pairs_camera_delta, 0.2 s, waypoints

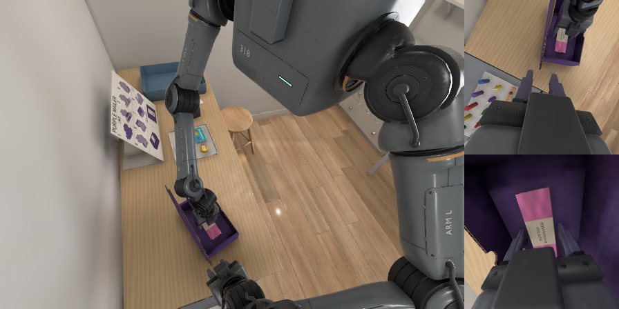R -107 279 915, -6 58 81, -81 45 -38, 64. L -43 341 644, -35 16 93, 81 -44 38, 35. Base. Camera 930, 6 -58 -81

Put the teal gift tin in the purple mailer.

R: position x=+2 y=-8 z=-8 | L: position x=+0 y=+0 z=+0
